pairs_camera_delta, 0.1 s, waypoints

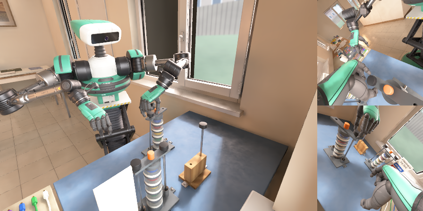R -244 108 690, 5 92 39, 89 14 -44, 49, tips 15 3 124, 15 90 125, 6 44 75, -10 40 66, -22 39 59. L -38 35 733, 4 91 41, 94 -17 30, 27, tips 15 -18 124, 14 -76 125, 6 -43 74, -10 -40 66, -22 -40 59. Base. Camera 583, -5 -91 -41

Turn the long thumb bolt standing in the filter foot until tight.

R: position x=+0 y=+0 z=+0 rotation rx=+0.7 ry=+0.0 rz=+0.0 thumb thumb_x=+0 thumb_y=+0 thumb_z=+0 index index_x=+0 index_y=+0 index_z=+0 middle middle_x=+0 middle_y=+0 middle_z=+0 ring ring_x=+0 ring_y=+0 ring_z=-2 little little_x=+0 little_y=+0 little_z=+0 | L: position x=+0 y=+0 z=+0 rotation rx=+0.1 ry=+0.3 rz=+0.1 grip=-13 thumb thumb_x=+0 thumb_y=-11 thumb_z=+0 index index_x=+1 index_y=+10 index_z=+0 middle middle_x=+0 middle_y=+0 middle_z=+0 ring ring_x=+0 ring_y=+0 ring_z=+0 little little_x=+0 little_y=+0 little_z=-2 | base forward=+0 left=+0 turn_left=+0.0
